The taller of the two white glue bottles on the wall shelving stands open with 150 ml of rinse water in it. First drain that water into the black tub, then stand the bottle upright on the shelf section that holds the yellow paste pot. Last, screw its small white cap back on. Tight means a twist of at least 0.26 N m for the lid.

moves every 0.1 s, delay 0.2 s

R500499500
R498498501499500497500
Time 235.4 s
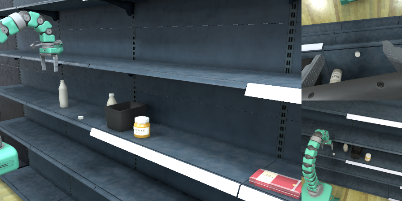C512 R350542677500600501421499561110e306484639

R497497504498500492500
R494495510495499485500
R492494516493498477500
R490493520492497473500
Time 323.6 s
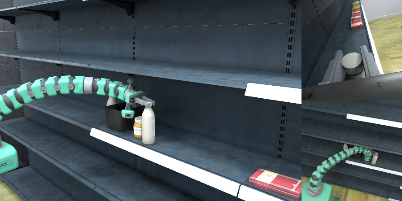C512 R500575601575520437435501424033e392557644

hold
hold
R503521500
hold
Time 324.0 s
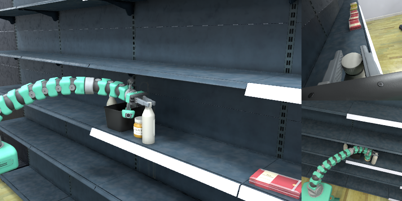C512 R500575600573519435433501425033e393558645

R503522499501503502500
R503524499501504502500
hold
hold
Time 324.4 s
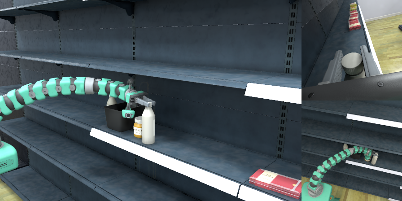C512 R500575600572519433432501427033e394559646

hold
R504524500501503502500
R504524500501504502500
hold
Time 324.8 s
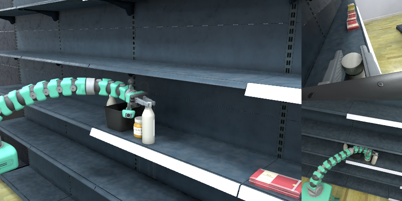C512 R500575600571519432431501428033e395560647

R504502500500500500500
hold
hold
hold
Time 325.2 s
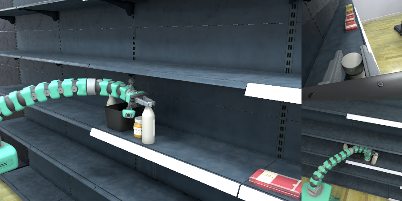C512 R501575600570519431430500429033e395560647

hold
hold
hold
hold
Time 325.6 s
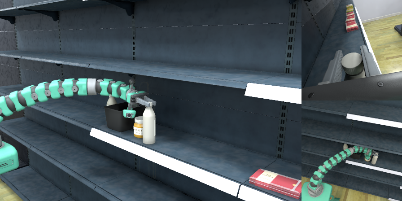C512 R501575600570519431430500429033e395560647

hold
hold
hold
hold
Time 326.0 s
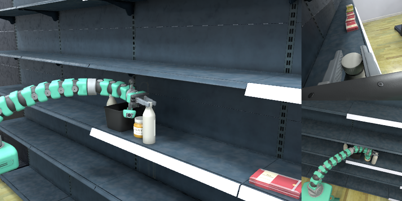C512 R501575600570519431430500429033e395560647

hold
hold
hold
hold
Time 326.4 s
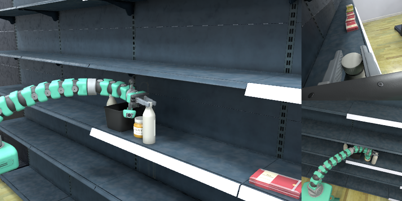C512 R501575600570519431430500429033e395560647

hold
hold
hold
hold
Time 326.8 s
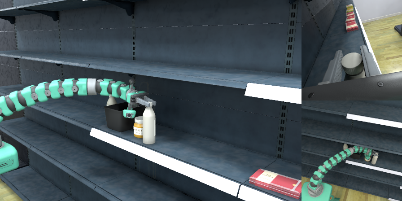C512 R501575600570519431430500429033e395560647

hold
hold
hold
hold
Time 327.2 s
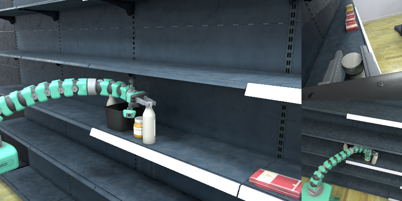C512 R501575600570519431430500429033e395560647

hold
hold
hold
hold
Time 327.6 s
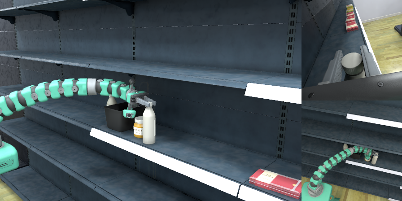C512 R501575600570519431430500429033e395560647

hold
hold
R500499500
hold
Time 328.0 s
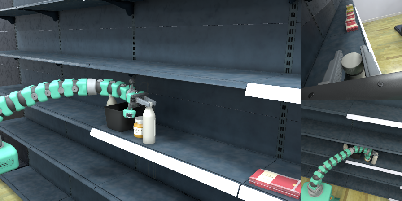C512 R501575600570519431430500429033e395560647

hold
hold
hold
hold
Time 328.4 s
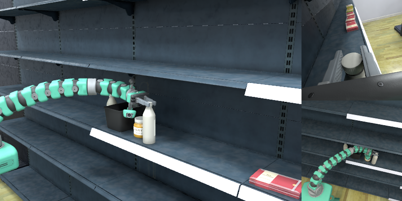C512 R501575600570518431430500429033e395560647

hold
hold
hold
R500501499500500500522
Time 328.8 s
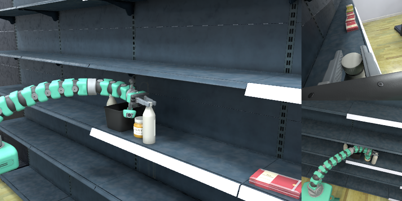C512 R501575600570518431430500429033e395560647

R500502499500499500500
R501501498500497501500
R502500499500493501500
R501495500500487500500
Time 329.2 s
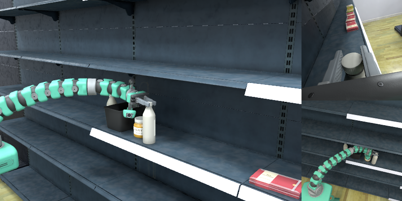C512 R501575600570519432430500428050e394560646

R501497501501483501500
R501497501501480501500
R500499502501480501500
R500499502501484501500
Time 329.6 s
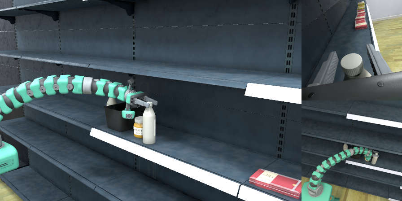C512 R502575601582520447446500416055e387552636

R501500501500488502500
R500498501500493501500
R500498500501496500500
hold
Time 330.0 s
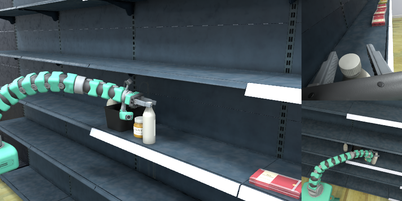C512 R502575602591521465464499407055e383550627

R500499498500499500500
hold
hold
hold
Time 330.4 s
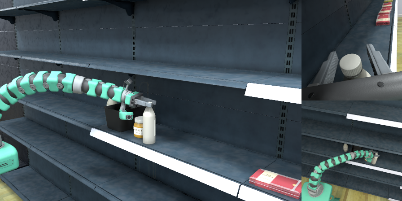C512 R502575602592521468467500406055e383549626

hold
R498499502
R498499504
R498498503
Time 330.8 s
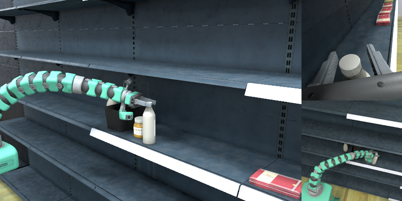C512 R502575602592521468467500406055e383550626

hold
hold
R500499500
R500499500500500500460
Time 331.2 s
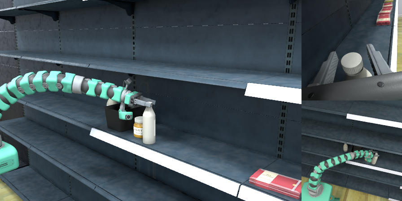C512 R502575604592521468467500406055e382549626

R500499500500500500460
R499499500500500500460
R499499499500500500467
R500500499
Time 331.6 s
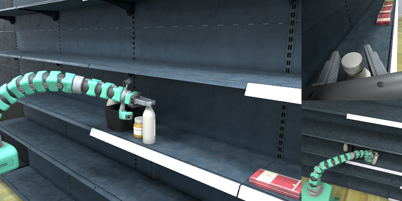C512 R502575604592521468467500406033e382549626

R500503499
R500505500
R500508499
R500511499
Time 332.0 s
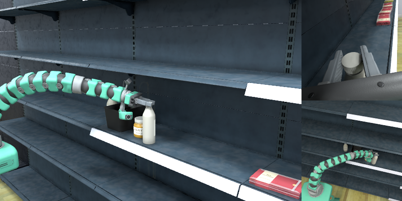C512 R501575604592521468467500406033e382550627

R500514499500500501500
R501515499
R502517499
hold
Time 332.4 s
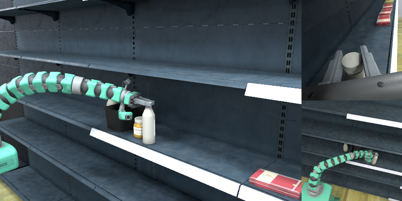C512 R501575604593520468467500406033e382551627

hold
R503518499
hold
hold
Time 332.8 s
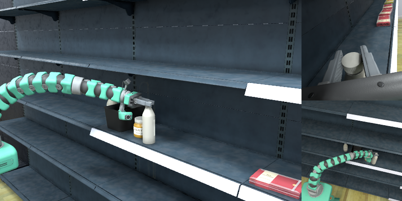C512 R501575604593520468467500406033e382551627

R503518499
hold
hold
R504518499
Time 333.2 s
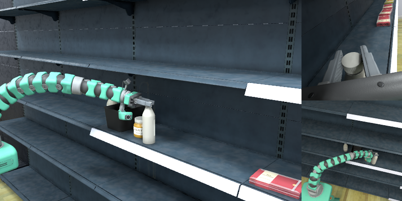C512 R501575604593520468467500406033e382551627

hold
hold
hold
hold
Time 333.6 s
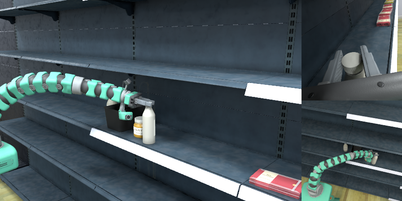C512 R501575604593520468467500406033e383551627

R503518499
hold
hold
R503518499
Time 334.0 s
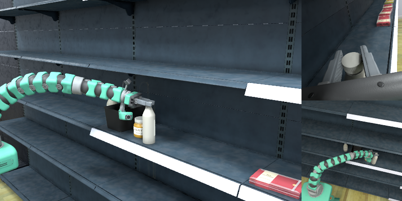C512 R501575604593520468467500406033e383551627

hold
hold
R504518499
R505518499
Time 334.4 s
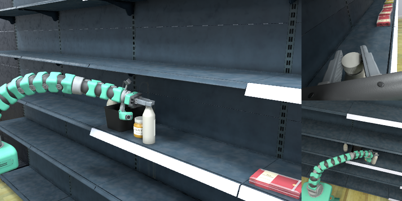C512 R502575604593520468467500406033e383551627

R505518499501501501500
R505518499501502501500
R504518499500503502500
R504518498501504502500
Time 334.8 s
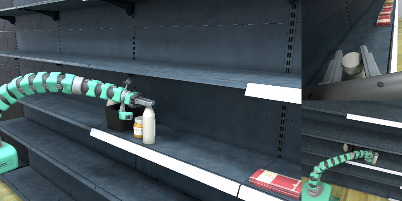C512 R502575604592520467467500406033e383551628

R504518498501504501500
hold
hold
hold
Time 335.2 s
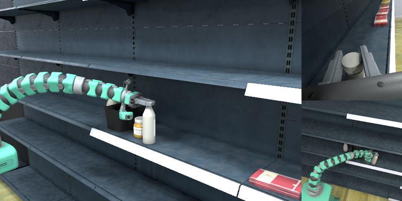C512 R502575603591519464463500407033e384552630

hold
R504519499501502502500
R504520499501503502500
R504520499501504502500
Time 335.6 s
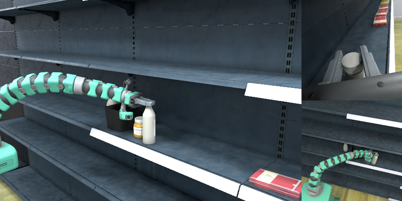C512 R502575603591519463463500407033e384552630

R504520499501505502500
R504520499501505502500
R504520499501504502500
hold
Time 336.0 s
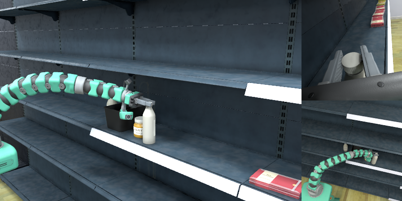C512 R501575603589519459458500409033e385552632

hold
hold
R504521499501501502500
hold
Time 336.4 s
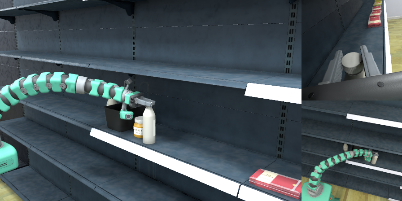C512 R501575603588519457456500410033e386552633

hold
R505522499501502502500
R505523498501503502500
R505524498501504502500
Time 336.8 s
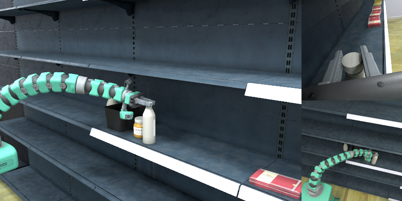C512 R501575603588519457456500410033e386552633

R505524498501504502500
R504524498501505502500
hold
R505524499501503502500
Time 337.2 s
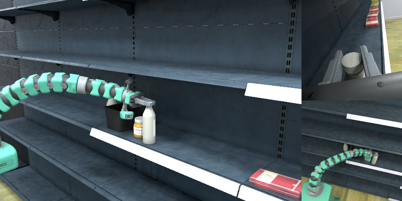C512 R501575603586519453452500412033e387553636

R505524499
hold
hold
hold
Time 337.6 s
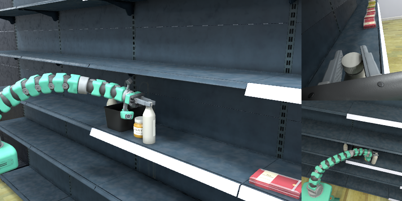C512 R501575602585518451450500413033e387553636

hold
hold
R505513499502501503540
R505504499502501503540
